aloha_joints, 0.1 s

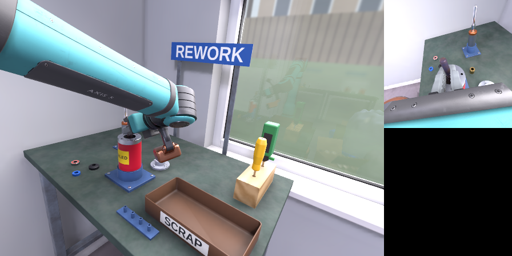R joints -22 2 110 62 79 70, 541 404 954, -33 80 -50, 92 38 0, 11. Camera 415 -178 1168, 49 81 -32, 87 -49 9
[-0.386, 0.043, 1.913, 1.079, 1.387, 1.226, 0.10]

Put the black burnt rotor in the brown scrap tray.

[-0.386, 0.032, 1.885, 1.074, 1.406, 1.259, 0.00]
